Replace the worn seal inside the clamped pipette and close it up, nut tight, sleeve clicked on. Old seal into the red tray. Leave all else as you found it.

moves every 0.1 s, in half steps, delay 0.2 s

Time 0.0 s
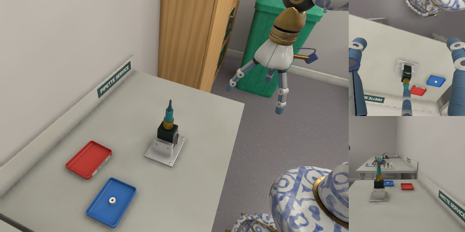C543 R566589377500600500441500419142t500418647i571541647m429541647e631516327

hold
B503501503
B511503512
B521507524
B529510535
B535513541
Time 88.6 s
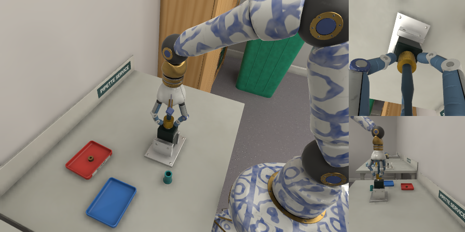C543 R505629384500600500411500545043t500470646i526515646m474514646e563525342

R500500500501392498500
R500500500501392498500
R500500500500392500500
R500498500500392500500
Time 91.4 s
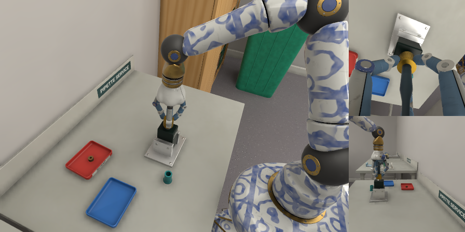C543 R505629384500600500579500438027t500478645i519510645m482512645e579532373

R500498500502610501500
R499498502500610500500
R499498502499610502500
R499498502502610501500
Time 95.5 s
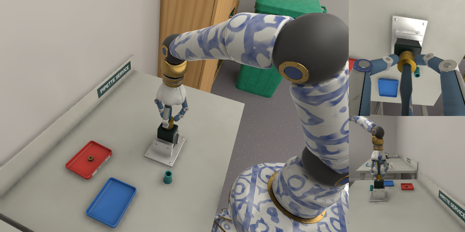C543 R506629384500600500577500436035t500474646i521513645m477513646e549532324

R500498500500392500500i503501501m498501501
R500498500500392500500t500498501i503501501
R500498500500392500500
R500500500500392500500
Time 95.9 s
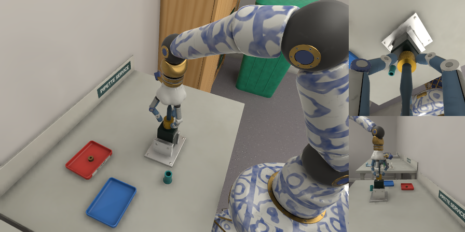C543 R505629384500600500599500511041t500472646i524514646m475514646e553529329

R500500500499394502500
R500500500499394502500
R500498500500392500500
R500498500500392500500
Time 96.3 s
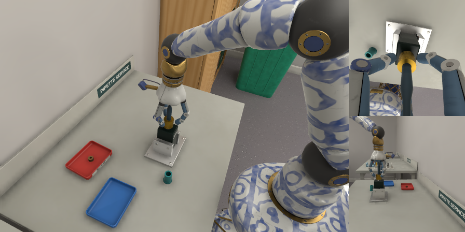C543 R505629384500600500567500574043t500471647i525514646m474514647e557527334

R500500500500392500500
R500500500500392500500
R500498500500394500500
R500498500500394500500
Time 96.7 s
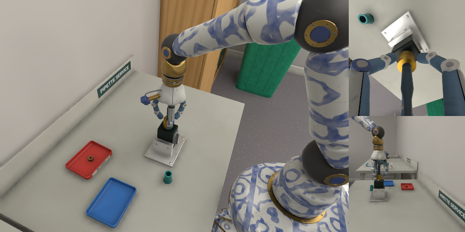C543 R506629384500600500482500598043t500471647i525514646m474514647e560526338

R500500500500392500500
R500500500500392500500
R500500500500392500500
R500498500500392500500
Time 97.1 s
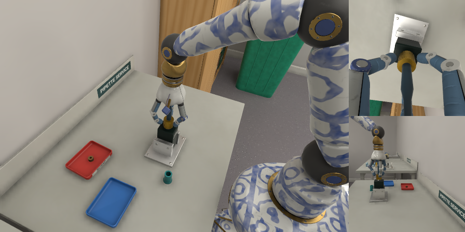C543 R505629384500600500416500554043t500471647i525514646m474514647e562525341

R500498500500394500500
R500500500500392500500
R500500500500392500500
R500500500500392500500
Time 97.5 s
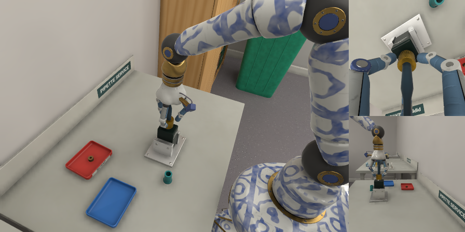C543 R505628384500600500403500475043t500471647i525514646m474514647e565525344

R501500498500394500500
R500500500501394498500
R500498500501392498500
R500500500500392500500
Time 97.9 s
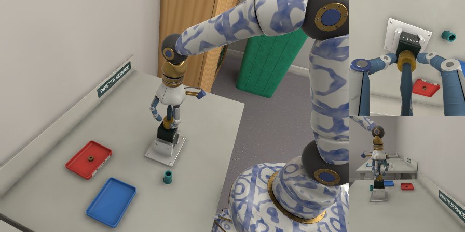C543 R505629384500600500443500418043t500471647i525514646m474514647e566525347

R500500500500392500500
R500500500500392500500t500501500m501500500
R500498500500392500500t500503499i497498499m504498499
R502498501500394500500t500510497i489493496m512493496
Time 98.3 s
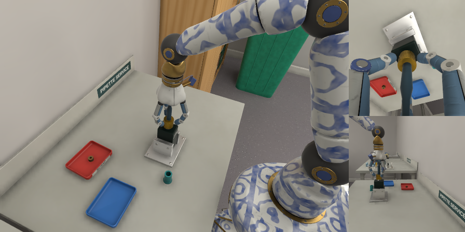C543 R505629384500600500531500405043t500471647i525514646m474514647e568525351

R500500500500408500500t500505500i496498500m504498500
R501504498501430498500i498499501m502499501e524510550
R501504498499446497500t500503499i495497498m506497498e540522588
R501500503498450499500t500514493i481489490m518490490e545536601
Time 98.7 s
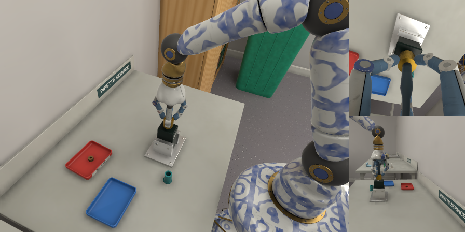C543 R505629384501600501587500451032t500476646i521512646m480511646e570525354

R497498501499458502500t500523487i473483481m528484481e540538588
R497496501499478502500t500523487i473482481m529485480
hold
Ri475482482
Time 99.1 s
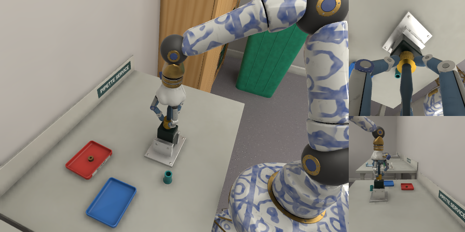C543 R505629384501600500598499482027t500478645i517512644m481510645e578532373

Rt500521489
R498496499502518501500e506504507
R500496500502558501500
R500496500499592502500e497490483
